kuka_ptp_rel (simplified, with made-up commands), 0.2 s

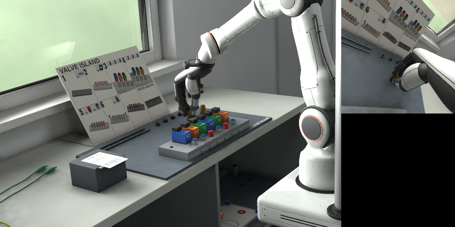R joints 16 8 111 -5 27 -9, 645 -140 59, 0 0 -100, 97 -25 0, 11, tips 21 47 177, 34 77 178, 9 81 178, -14 57 94, -30 56 84. Torso joints 403. Base. Camera -564 1422 656, 61 -74 -29, -78 -62 -8

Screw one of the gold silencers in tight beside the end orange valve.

GRIP(0.0)
SET_thumb({thumb_x 0.5, thumb_y 5.2, thumb_z -1.2})
SET_index({index_x -0.4, index_y -1.8, index_z -0.5})
SET_middle({middle_x 0.0, middle_y -2.2, middle_z -0.7})
SET_ring({ring_x 0.0, ring_y -0.4, ring_z -2.9})
SET_little({little_x 0.3, little_y 1.0, little_z -3.0})
